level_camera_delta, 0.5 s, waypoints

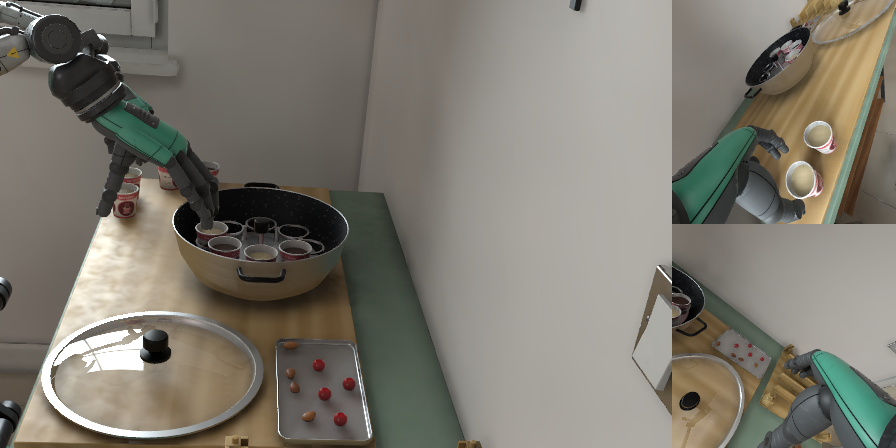R -172 422 912, 0 100 0, 100 0 9, 96, tips 15 -12 123, 21 106 124, 4 106 125, -13 107 122, -28 104 102. L -365 635 1633, 0 100 0, -87 0 50, 64, tips 15 -7 125, 24 -86 125, 6 -86 125, -9 -40 66, -21 -40 59. Base. Camera 744, 4 42 91, 100 -9 0

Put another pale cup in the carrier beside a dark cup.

R500500500t500500500 L502530499500500501499t500500500i500501500m500501500r500500500l500500500 B500500500
